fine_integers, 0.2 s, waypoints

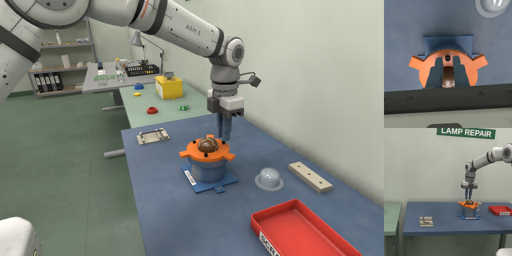R 666 196 125, -1 0 -100, 5 -100 0, 16. Camera 385 -311 419, 31 85 -42, 93 -36 -4
66645,19624,12482,-31369,-707,144,1554

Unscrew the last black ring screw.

66146,19899,14553,-30888,5424,133,1554
